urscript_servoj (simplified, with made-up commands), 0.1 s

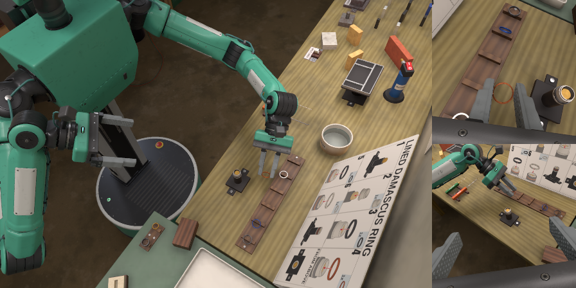R joints 49 42 -11 141 -104 92 23, 462 -164 333, 58 62 -52, 74 -68 1, 110. L joints 55 26 -47 82 -100 71 -34, 712 63 79, 19 -69 -70, -95 -30 4, 26. Torso joints 627. Camera 938 -356 939, -40 40 -82, 81 58 -11
right: servoj([0.8621, 0.7248, -0.1947, 2.4669, -1.8173, 1.5970, 0.3994])
right: rq_move(0)
left: servoj([0.9592, 0.4534, -0.8162, 1.4270, -1.7375, 1.2307, -0.5974])
left: rq_move(196)
set_torso([0.627])

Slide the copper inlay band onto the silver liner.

right: servoj([0.8629, 0.7253, -0.1943, 2.4661, -1.8161, 1.5976, 0.3994])
left: servoj([0.9970, 0.4662, -0.8895, 1.5766, -1.8807, 1.2923, -0.2765])
left: rq_move(209)
